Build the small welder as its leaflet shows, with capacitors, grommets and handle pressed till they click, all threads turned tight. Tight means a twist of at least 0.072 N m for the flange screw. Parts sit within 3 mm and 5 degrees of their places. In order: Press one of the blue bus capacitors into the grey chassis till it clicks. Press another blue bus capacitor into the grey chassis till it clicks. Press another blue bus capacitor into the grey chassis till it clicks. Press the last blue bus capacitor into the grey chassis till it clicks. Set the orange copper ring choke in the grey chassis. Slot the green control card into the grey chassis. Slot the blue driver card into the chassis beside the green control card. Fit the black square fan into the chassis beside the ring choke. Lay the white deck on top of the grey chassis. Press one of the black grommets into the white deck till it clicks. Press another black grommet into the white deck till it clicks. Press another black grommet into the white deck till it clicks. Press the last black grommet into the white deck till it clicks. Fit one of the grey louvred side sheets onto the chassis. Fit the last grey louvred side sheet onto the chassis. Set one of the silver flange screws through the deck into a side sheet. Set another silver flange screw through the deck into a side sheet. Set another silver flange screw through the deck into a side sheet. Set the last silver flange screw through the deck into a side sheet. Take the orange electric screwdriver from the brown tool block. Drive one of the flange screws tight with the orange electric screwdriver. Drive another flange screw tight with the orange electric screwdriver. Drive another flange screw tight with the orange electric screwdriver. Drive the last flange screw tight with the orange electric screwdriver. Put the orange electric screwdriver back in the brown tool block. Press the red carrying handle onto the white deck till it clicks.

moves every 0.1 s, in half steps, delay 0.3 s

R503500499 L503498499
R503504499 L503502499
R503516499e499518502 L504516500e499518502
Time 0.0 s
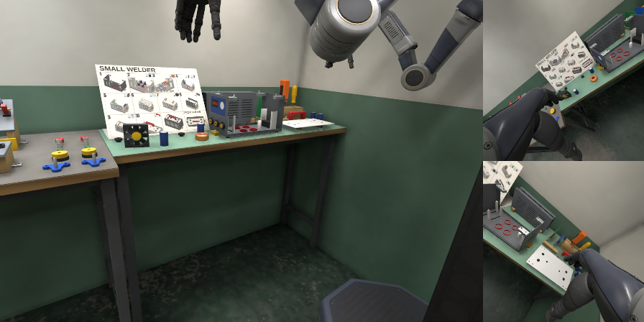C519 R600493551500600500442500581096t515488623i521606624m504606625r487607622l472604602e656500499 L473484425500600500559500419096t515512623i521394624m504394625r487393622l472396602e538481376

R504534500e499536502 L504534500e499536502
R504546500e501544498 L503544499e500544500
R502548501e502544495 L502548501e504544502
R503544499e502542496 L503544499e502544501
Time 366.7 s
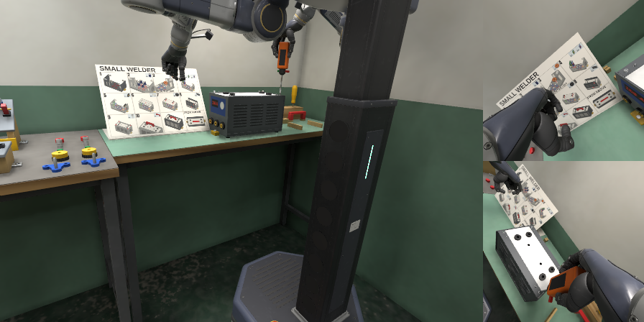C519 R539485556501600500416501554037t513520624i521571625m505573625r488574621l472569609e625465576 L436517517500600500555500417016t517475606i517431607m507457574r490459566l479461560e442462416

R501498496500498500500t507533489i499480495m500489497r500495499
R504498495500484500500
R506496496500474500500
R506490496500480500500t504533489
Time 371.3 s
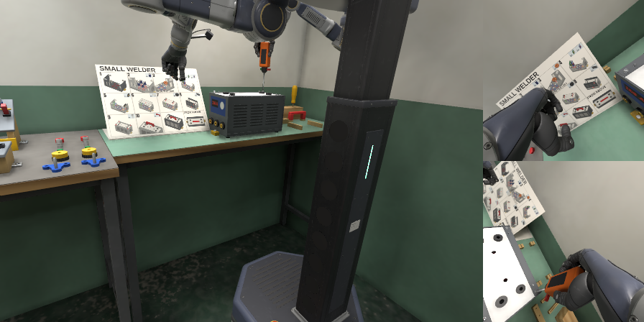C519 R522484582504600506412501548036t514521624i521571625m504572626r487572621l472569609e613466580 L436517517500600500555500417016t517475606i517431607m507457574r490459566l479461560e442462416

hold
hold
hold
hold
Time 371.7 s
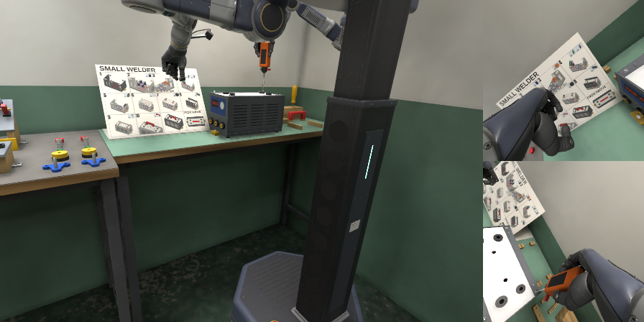C519 R522484582504600506412501548036t514521624i521571625m504572626r487572621l472569609e613466580 L436517517500600500555500417016t517475606i517431607m507457574r490459566l479461560e442462416

hold
hold
hold
hold
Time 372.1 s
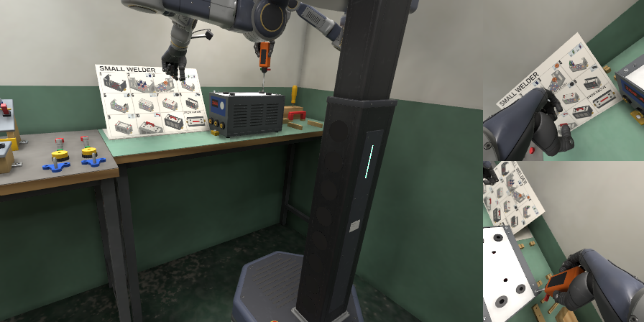C519 R522484582504600506412501548036t514521624i521571625m504572626r487572621l472569609e613466580 L436517517500600500555500417016t517475606i517431607m507457574r490459566l479461560e442462416

hold
hold
hold
hold
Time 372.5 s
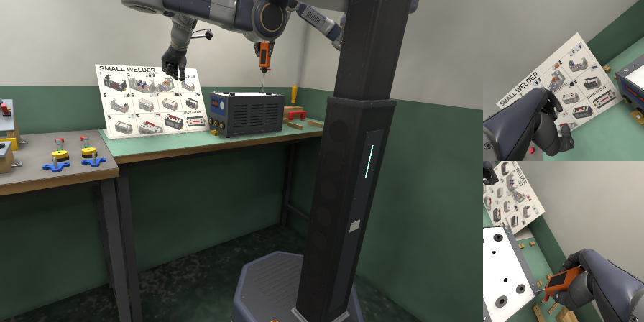C519 R522484582504600506412501548036t514521624i521571625m504572626r487572621l472569609e613466580 L436517517500600500555500417016t517475606i517431607m507457574r490459566l479461560e442462416

hold
hold
Rt503534489r501496499
R504506500500502500500
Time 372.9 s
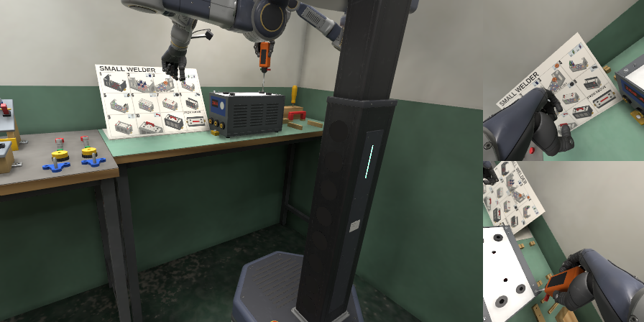C519 R522484582504600506412501548036t514521624i521571625m504572626r487572621l472569609e613466580 L436517517500600500555500417016t517475606i517431607m507457574r490459566l479461560e442462416

hold
hold
hold
hold
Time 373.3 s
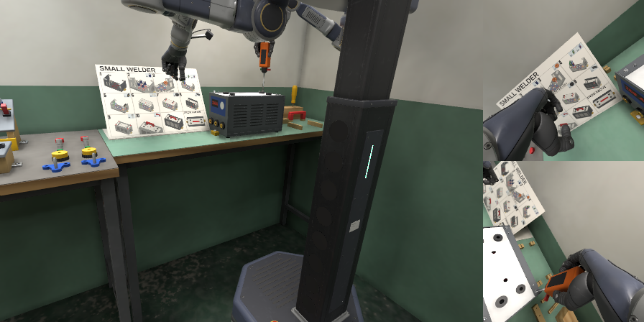C519 R522485582504600506412501548036t515521625i521571625m504572626r488572621l472569609e613466580 L436517517500600500555500417016t517475606i517431607m507457574r490459566l479461560e442462416

hold
hold
hold
hold
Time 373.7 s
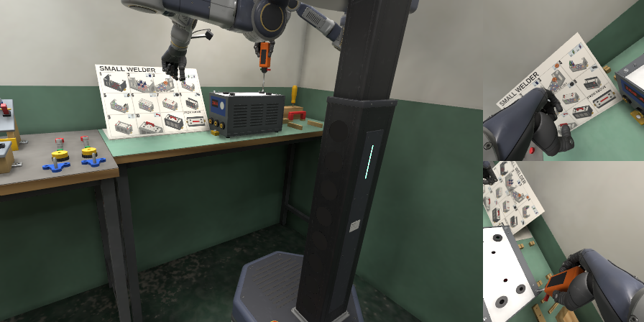C519 R522485582504600506412501548036t515521625i521571625m504572626r488572621l472569609e613466580 L436517517500600500555500417016t517475606i517431607m507457574r490459566l479461560e442462416

R503506499501502498500
hold
hold
hold
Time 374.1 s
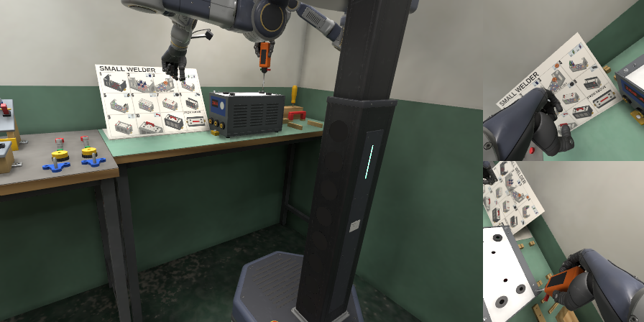C519 R522485582504600506413501548036t515521625i521571625m504572626r488572621l472569609e613466580 L436517517500600500555500417016t517475606i517431607m507457574r490459566l479461560e442462416

Rm501489496r500497500
R504506500
hold
hold
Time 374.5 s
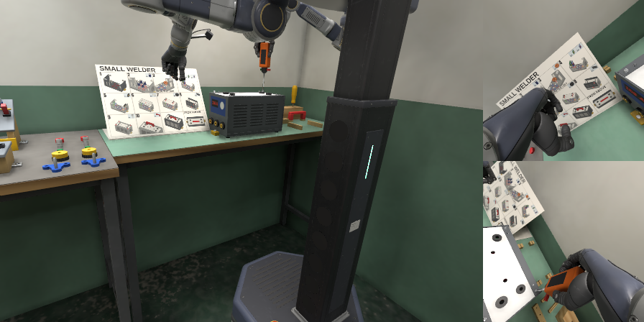C519 R522485582505600506413501549036t515521625i521571625m504572626r488572621l472569609e613466580 L436517517500600500555500417016t517475606i517431607m507457574r490459566l479461560e442462416

hold
hold
hold
R504506500
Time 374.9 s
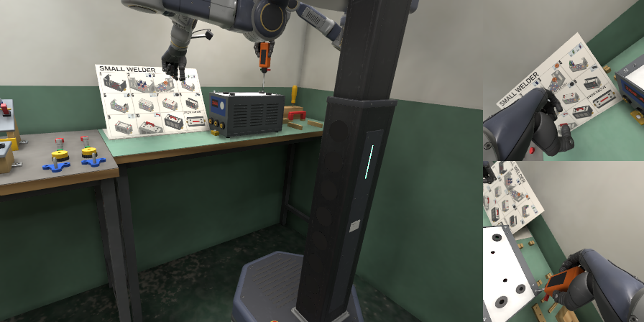C519 R522485582505600506413501549036t515521625i521571625m505572626r487572621l472569609e613466580 L436517517500600500555500417016t517475606i517431607m507457574r490459566l479461560e442462416

hold
R504506500498502499500
hold
hold
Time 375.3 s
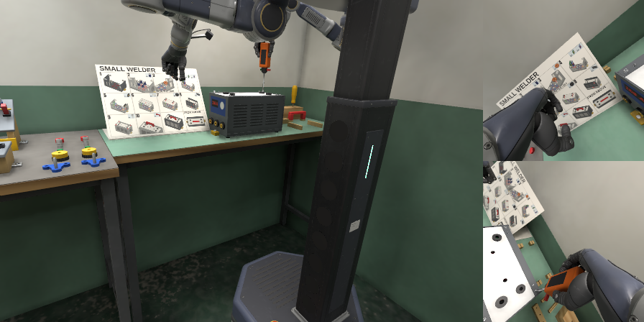C519 R522485582505600506413501549036t515521625i521571625m505572626r487572621l472569609e613466580 L436517517500600500555500417016t517475606i517431607m507457574r490459566l479461560e442462416

R503506499
hold
hold
hold
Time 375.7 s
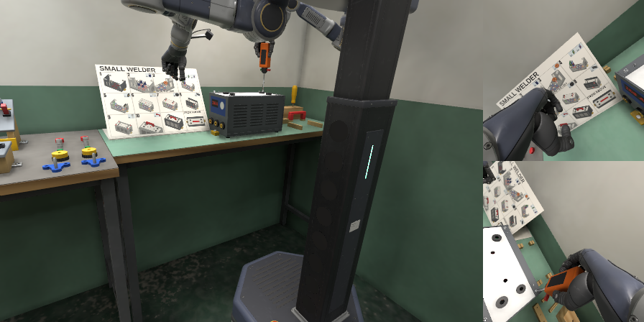C519 R522485583504600506413501550036t515521625i521571625m505572626r487572621l472569609e613466580 L436517517500600500555500417016t517475606i517431607m507457574r490459566l479461560e442462416

hold
hold
hold
hold
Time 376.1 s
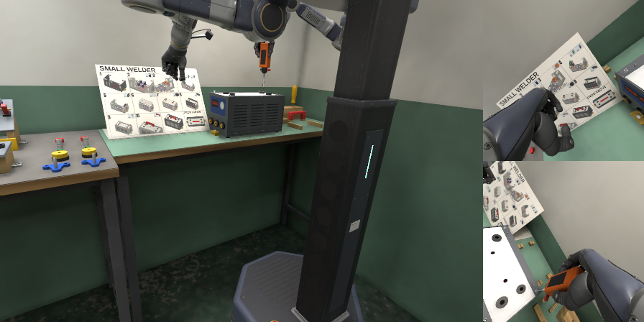C519 R522485582504600506413501550036t515521625i521571625m505572626r487572621l472569609e613466580 L436517517500600500555500417016t517475606i517431607m507457574r490459566l479461560e442462416

R504506500501502498500
hold
hold
hold
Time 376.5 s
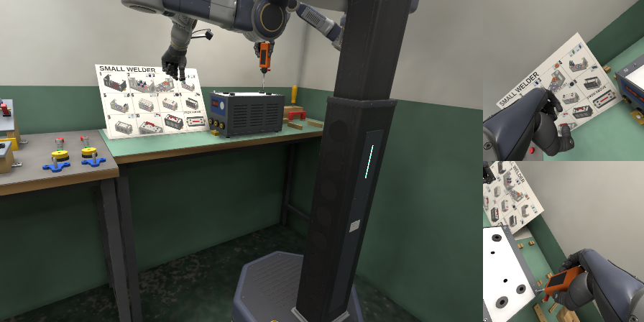C519 R522485582505600506413501550036t515521625i521571625m505572626r487572621l472569609e613466580 L436517517500600500555500417016t517475606i517431607m507457574r490459566l479461560e442462416

hold
hold
hold
hold
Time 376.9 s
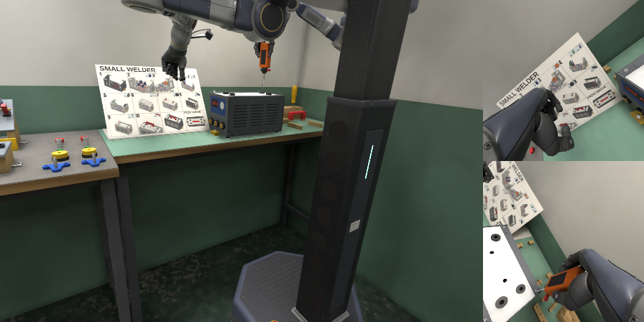C519 R522485583505600506414501550036t515521625i521571625m505572626r487572621l472569609e613466580 L436517517500600500555500417016t517475606i517431607m507457574r490459566l479461560e442462416

hold
hold
hold
R503504499500502500500
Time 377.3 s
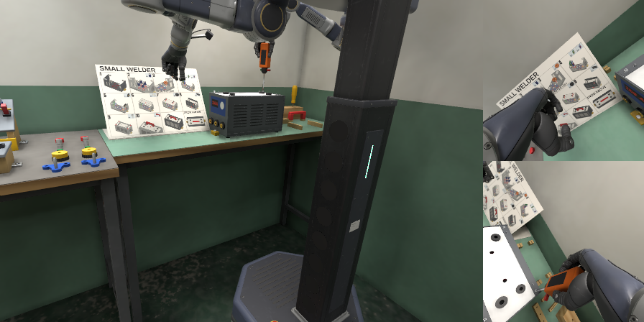C519 R522485583505600506414501550036t515521625i521571625m505572626r487572621l472569609e613466580 L436517517500600500555500417016t517475606i517431607m507457574r490459566l479461560e442462416

hold
hold
hold
hold
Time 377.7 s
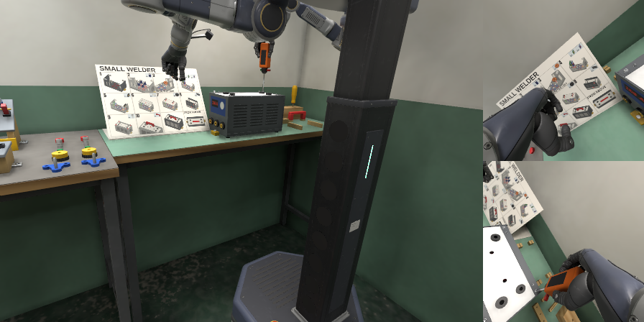C519 R522485583505600506414501551036t515521625i521571625m505572626r487572621l472569609e613466580 L436517517500600500555500417016t517475606i517431607m507457574r490459566l479461560e442462416

hold
hold
hold
R503498499500500500500
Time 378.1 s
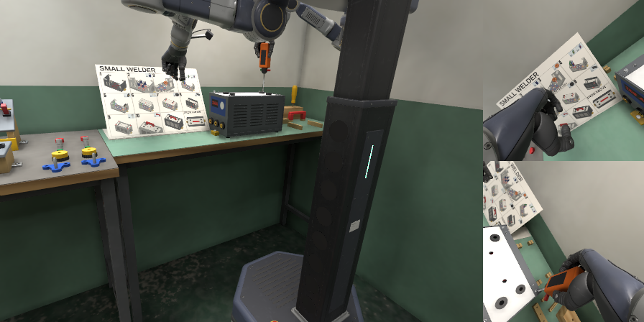C519 R522485583505600506414501551036t515521625i521571625m505572626r487572621l472569609e613466580 L436517517500600500555500417016t517475606i517431607m507457574r490459566l479461560e442462416

hold
hold
hold
hold
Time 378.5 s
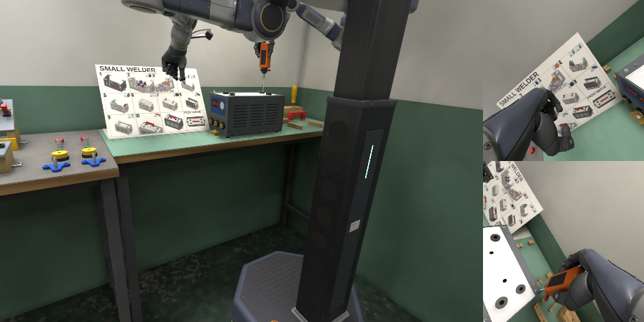C519 R522485583505600506414501551036t515521624i521571625m505572626r487572622l472569609e613466580 L436517517500600500555500417016t517475606i517431607m507457574r490459566l479461560e442462416

R503500499500504500500
R503500499500506500500
R503502499t504534488
R503504499500502500500
hold
R503504499
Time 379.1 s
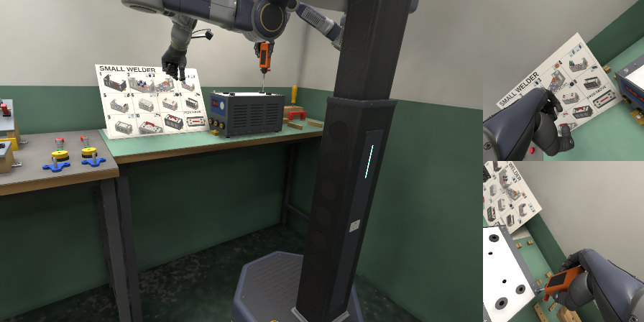C519 R522485583505600506415501553036t515521624i521571625m505572626r487572622l472569609e613466580 L436517517500600500555500417016t517475606i517431607m507457574r490459566l479461560e442462416

hold
hold
hold
hold
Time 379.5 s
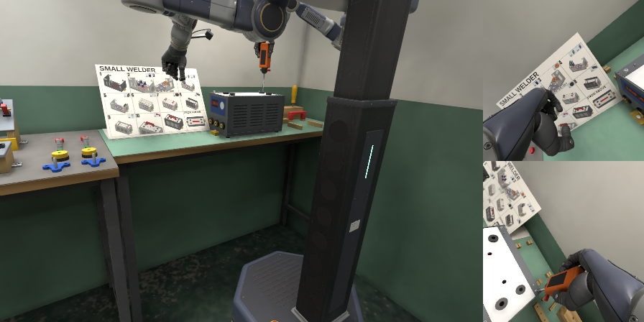C519 R522485583505600506415501553036t515521624i521572625m505572626r487572622l472569609e613466580 L436517517500600500555500417016t517475606i517431607m507457574r490459566l479461560e442462416

hold
hold
hold
Rt507534489
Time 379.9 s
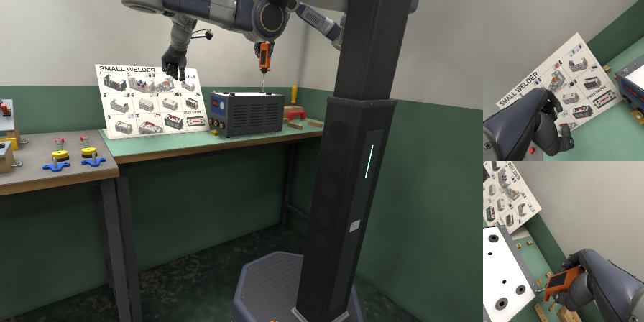C519 R522485583505600506415501553036t513521624i521571625m505572626r488573622l472569609e613466580 L436517517500600500555500417016t517475606i517431607m507457574r490459566l479461560e442462416

hold
hold
hold
hold
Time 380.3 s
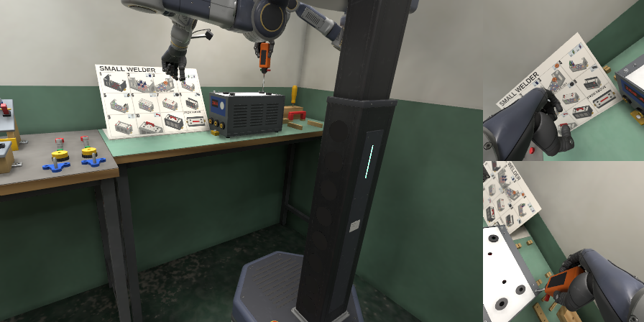C519 R522485583505600506415501553036t514521624i522571625m505572626r488573622l472569609e613466580 L436517517500600500555500417016t517475606i517431607m507457574r490459566l479461560e442462416

R503504499500504500500
hold
R503498499500500500500
hold
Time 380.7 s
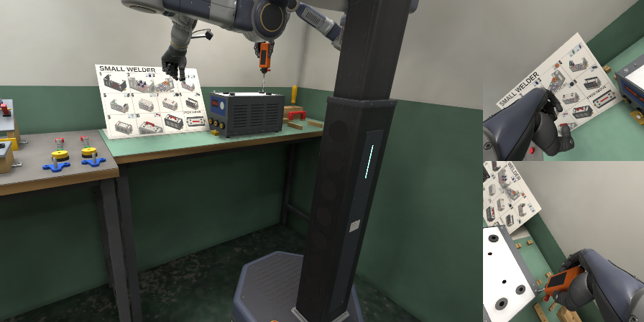C519 R522485583505600506415501553036t514521624i522571625m505572626r488573622l472569609e613466580 L436517517500600500555500417016t517475606i517431607m507457574r490459566l479461560e442462416

Rt508534488
R503498499
hold
hold
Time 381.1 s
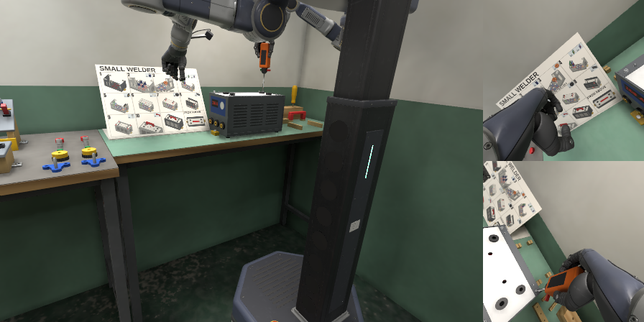C519 R522485583505600506415501553036t515521624i522571625m505572626r488573622l472569609e613466580 L436517517500600500555500417016t517475606i517431607m507457574r490459566l479461560e442462416

hold
R503500499500506500500
R502500501500512500500
R502502501
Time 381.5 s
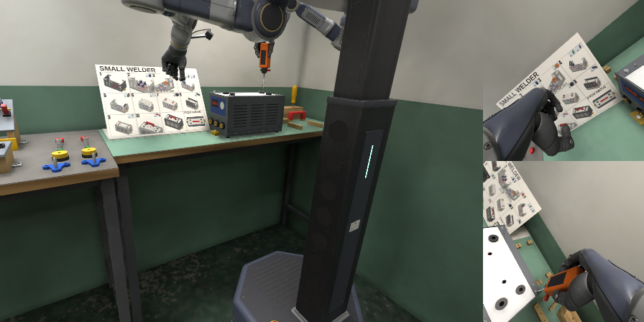C519 R522485583505600506415501553036t516521624i522571625m505572626r488573622l472569609e613466580 L436517517500600500555500417016t517475606i517431607m507457574r490459566l479461560e442462416

R503498499500500500500
hold
hold
hold
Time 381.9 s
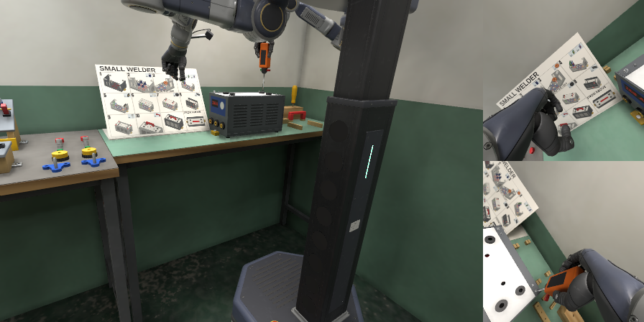C519 R522485583505600506417501556036t515521624i522571625m505572626r488573622l472569609e612465580 L436517517500600500555500417016t517475606i517431607m507457574r490459566l479461560e442462416

hold
R503492497500496500500
R503486497500492500500
R501476498
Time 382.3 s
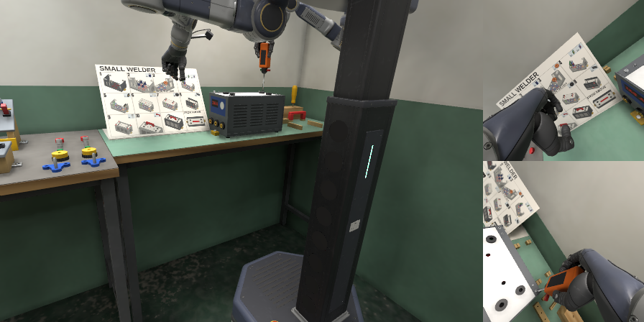C519 R522485583505600506416501555036t516521624i522572625m505572626r488573622l472569609e612465580 L436517517500600500555500417016t517475606i517431607m507457574r490459566l479461560e442462416

R498464495502504501500
R484456485t501534489i499481495m499490497r500495499
R468474472500504500500
R441488459500502500500e436474504
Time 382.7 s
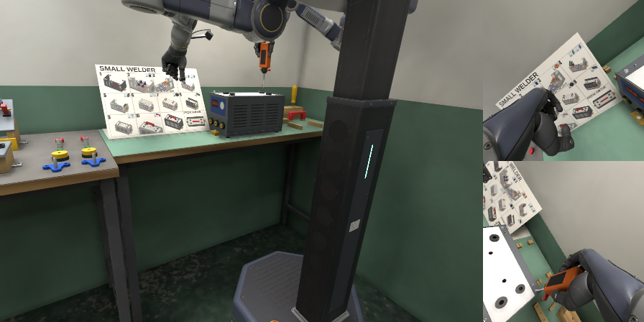C519 R522482583504600506415501553036t520522624i522572625m505572625r488571621l472569609e612464580 L436517517500600500555500417016t517475606i517431607m507457574r490459566l479461560e442462416

R419496448500498500500e418470501
R412498441500496500500e409472496
R412498439500494500500t498532489e405480490
R415496438502494501500e407484484
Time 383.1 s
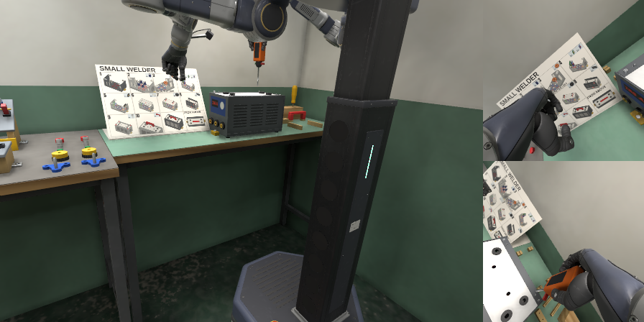C519 R509478575504600506415501553036t519522624i522573626m503572626r487570621l472569609e598458581 L436517517500600500555500417016t517475606i517431607m507457574r490459566l479461560e442462416

R417496439502496501500e408482476
R416496441502496501500e411484471
R415496442499494502500e413488465
R419496444499494502500e419492461
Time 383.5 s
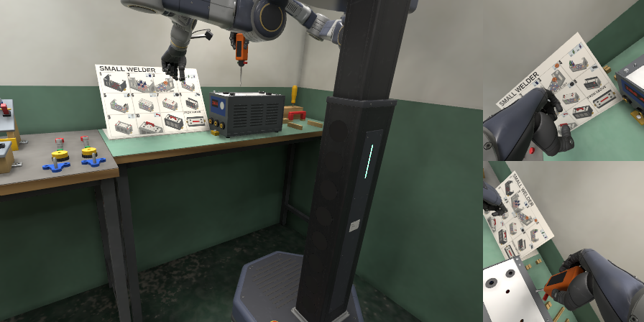C519 R489478561505600506414501550036t518522624i522572626m503572626r487571621l472569609e577453577 L436517517500600500555500417016t517475606i517431607m507457574r490459566l479461560e442462416

R428498449502496501500e429498461
R448504462502496501500e448500468
R471508475e471504482
R491510490t498532489i499480494m501489496e488506493
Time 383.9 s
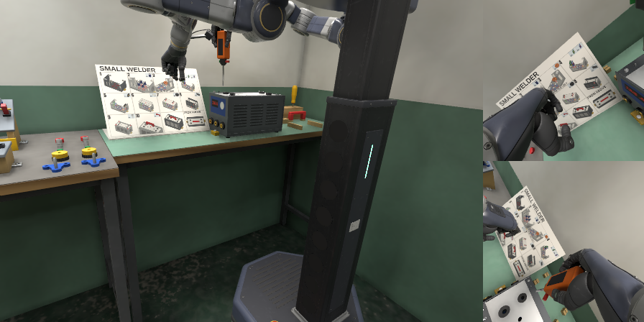C519 R470478549505600506412501547036t518522624i522572626m503572626r487571621l472569609e559451568 L436517517500600500555500417016t517475606i517431607m507457574r490459566l479461560e442462416

R501508498e498506499
R504504500e503508503
R504500500e501506503
R503500499
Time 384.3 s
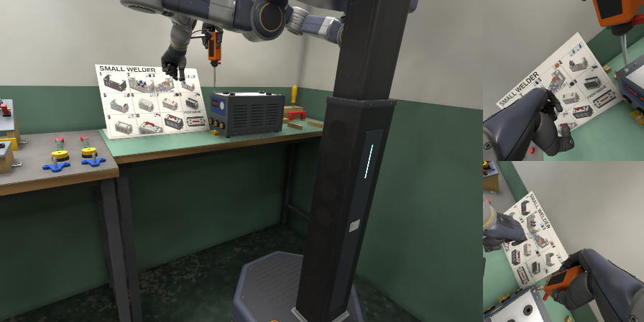C519 R466481546504600506411501546036t517522624i522572625m503572626r487571622l472569609e555452566 L436517517500600500555500417016t517475606i517431607m507457574r490459566l479461560e442462416

hold
hold
hold
hold
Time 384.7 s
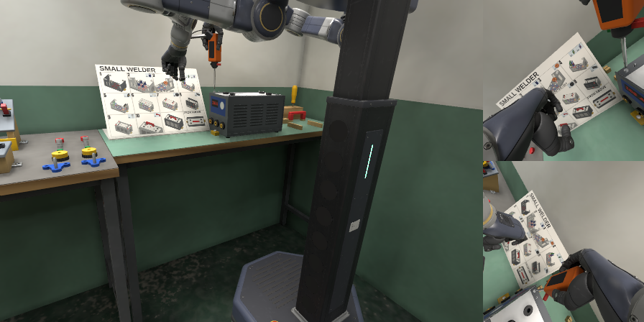C519 R466482546504600506411501546036t517522624i522572625m504572626r487571622l472569609e555453566 L436517517500600500555500417016t517475606i517431607m507457574r490459566l479461560e442462416

hold
hold
R504494500
Rt497532489m501489496
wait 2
R505498498
R508500497
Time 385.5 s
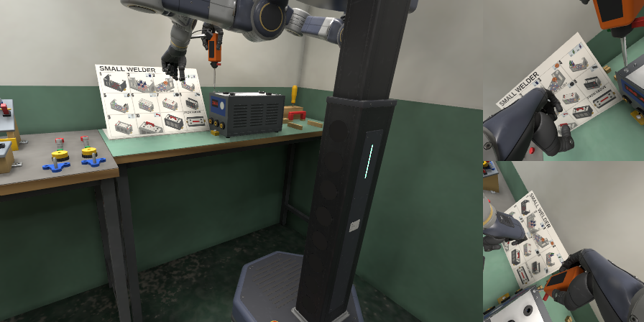C519 R466482546504600506411501546036t516522624i522572625m504572626r487571622l472569609e555452566 L436517517500600500555500417016t517475606i517431607m507457574r490459566l479461560e442462416

R507502499
R505502498t500533489i499481495m501489496
R503504499
R503504499
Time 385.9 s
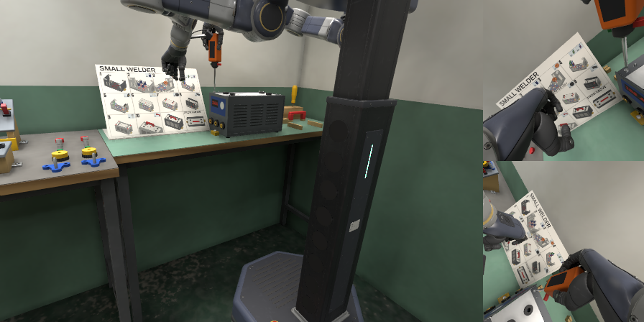C519 R466482546504600506411501546036t515521624i522572625m504572626r487572622l472569609e555453567 L436517517500600500555500417016t517475606i517431607m507457574r490459566l479461560e442462416

R503502499
R503502497
R505502498
R504502500t501533489
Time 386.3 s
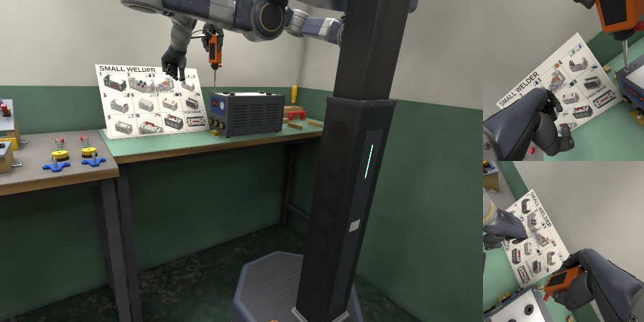C519 R466484546504600506411501546036t515521624i522572625m504572626r487572622l472569609e555454567 L436517517500600500555500417016t517475606i517431607m507457574r490459566l479461560e442462416

R504504500500502500500
R504506500
hold
hold
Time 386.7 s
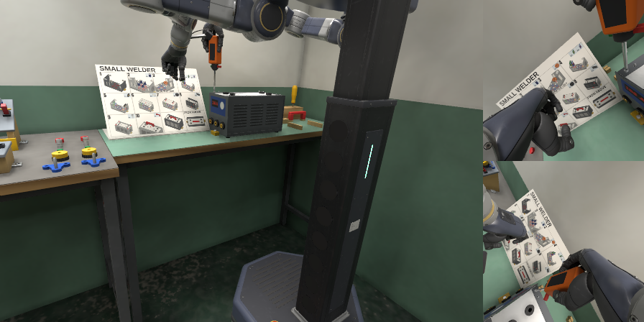C519 R466484546504600507411500546036t515521624i522572625m504572625r487572622l472569609e555454567 L436517517500600500555500417016t517475606i517431607m507457574r490459566l479461560e442462416

hold
Rt502533489i498481495
hold
hold
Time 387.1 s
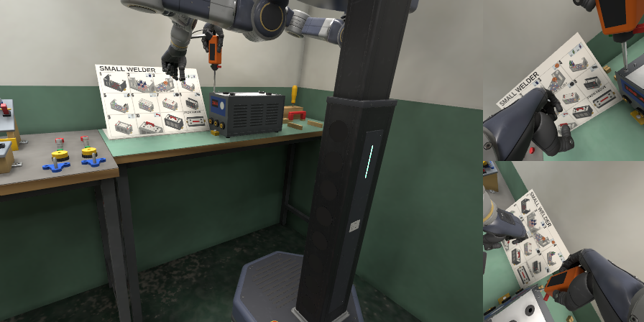C519 R466484546503600507412500547036t515521624i522572625m504572625r487572622l472569609e555454567 L436517517500600500555500417016t517475606i517431607m507457574r490459566l479461560e442462416

hold
hold
hold
hold
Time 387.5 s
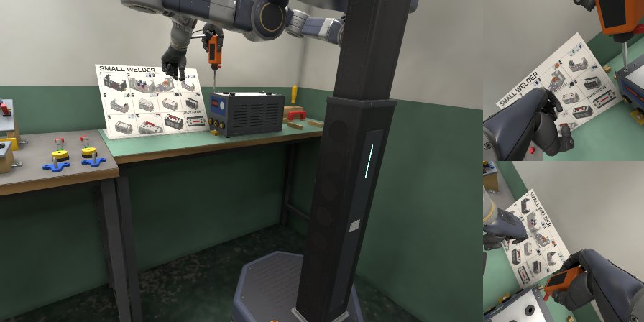C519 R466484546504600507412500547036t516521624i520572625m504572625r487571621l472569609e555454567 L436517517500600500555500417016t517475606i517431607m507457574r490459566l479461560e442462416

hold
hold
hold
hold
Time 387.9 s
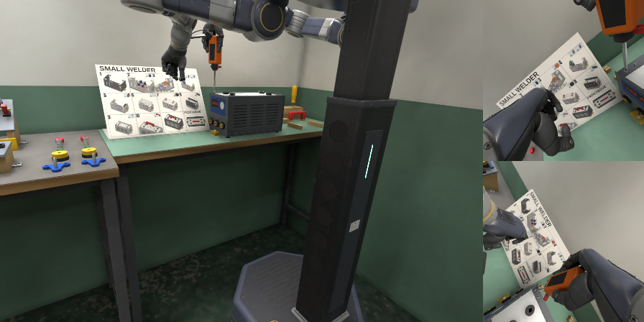C519 R466484546504600507412500547036t516521624i520572625m504572625r487571621l472569609e555454567 L436517517500600500555500417016t517475606i517431607m507457574r490459566l479461560e442462416

hold
hold
hold
hold
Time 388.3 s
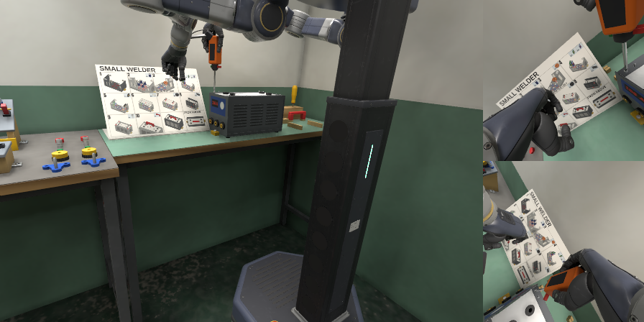C519 R466484546504600507412500547036t516521624i520572625m504572625r487571621l472569609e555454567 L436517517500600500555500417016t517475606i517431607m507457574r490459566l479461560e442462416

hold
hold
hold
hold
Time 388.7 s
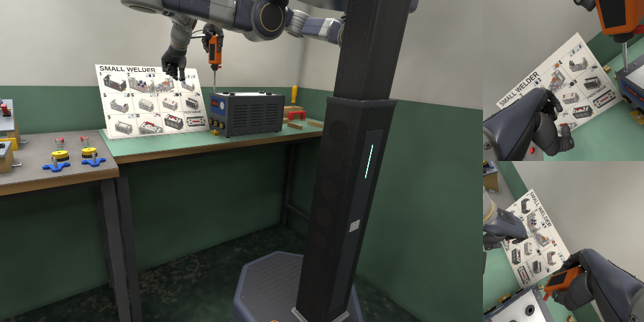C519 R466484546504600507412500547036t516521624i520572625m504572625r487571621l472569609e555454567 L436517517500600500555500417016t517475606i517431607m507457574r490459566l479461560e442462416

hold
R504506500
hold
hold
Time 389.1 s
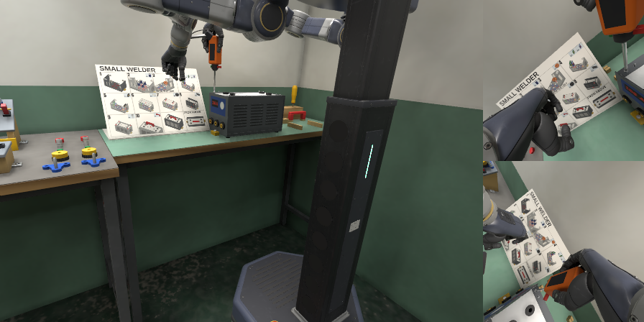C519 R466484546504600506412500547036t516521624i520572625m504572625r487571621l472569609e555454567 L436517517500600500555500417016t517475606i517431607m507457574r490459566l479461560e442462416

R504506501
hold
hold
hold
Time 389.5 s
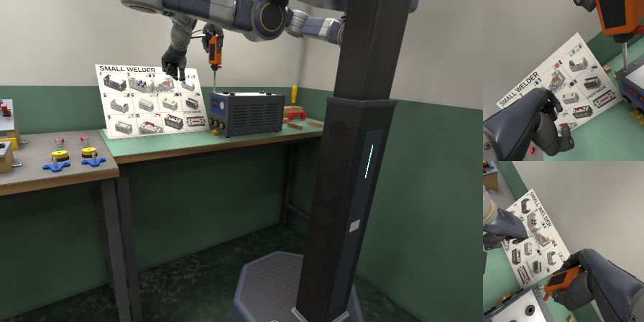C519 R466484546504600507412500547036t516521624i520572625m504572625r487571621l472569609e555454567 L436517517500600500555500417016t517475606i517431607m507457574r490459566l479461560e442462416

hold
hold
hold
hold
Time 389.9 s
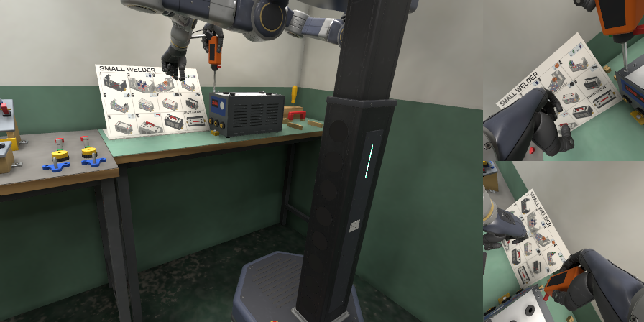C519 R466484546504600507412500547036t516521624i520572625m504572625r487571621l472569609e555454567 L436517517500600500555500417016t517475606i517431607m507457574r490459566l479461560e442462416

hold
hold
hold
R504506500500502500500
